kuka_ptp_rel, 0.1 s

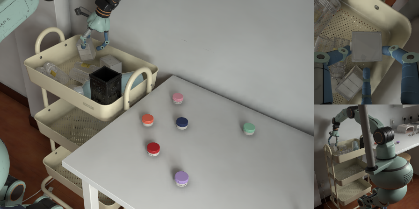R joints 2 53 54 21 73 -5, 601 64 61, -15 33 -93, 98 -4 -17, 60, tips 0 -39 146, 34 21 146, -31 18 146. Torso joints 195. Base. Camera -433 -831 821, 69 37 -62, 52 -85 6

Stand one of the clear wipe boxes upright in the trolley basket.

PTP_REL {A1 0.37, A2 -1.68, A3 4.27, A4 3.25, A5 -3.54, A6 1.45}
GRIP(43.5)
